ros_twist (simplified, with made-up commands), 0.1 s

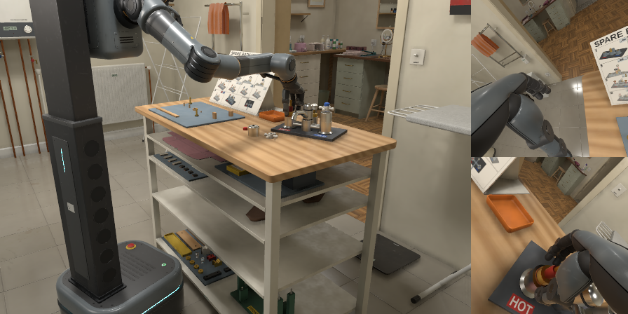R 527 -511 930, -1 0 -100, 100 7 -1, 50, tips 17 14 124, 27 80 125, 6 80 124, -13 40 67. L 644 268 1217, 0 0 -100, -98 -19 0, 96, tips 17 13 122, 29 -106 123, 6 -107 125, -18 -107 121. Base. Camera -808 -1313 1288, 73 60 -34, 63 -78 -1

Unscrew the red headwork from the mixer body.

right_twist: {linear: {x: 0.000, y: 0.000, z: 0.000}, angular: {x: 0.00, y: 0.00, z: 0.00}}
right_gripper: {position: 0.050}
right_thumb: {thumb_x: 0.000, thumb_y: 0.000, thumb_z: 0.000}
right_index: {index_x: 0.000, index_y: 0.000, index_z: 0.000}
right_middle: {middle_x: 0.000, middle_y: 0.000, middle_z: 0.000}
right_ring: {ring_x: 0.000, ring_y: 0.000, ring_z: 0.000}
left_twist: {linear: {x: 0.000, y: 0.000, z: 0.000}, angular: {x: 0.00, y: 0.00, z: 0.00}}
left_gripper: {position: 0.096}
left_thumb: {thumb_x: 0.000, thumb_y: 0.000, thumb_z: 0.000}
left_index: {index_x: 0.000, index_y: 0.000, index_z: 0.000}
left_middle: {middle_x: 0.000, middle_y: 0.000, middle_z: 0.000}
left_ring: {ring_x: 0.000, ring_y: 0.000, ring_z: 0.000}
cmd_vel: {linear: {x: 0.000, y: 0.000}, angular: {z: 0.00}}
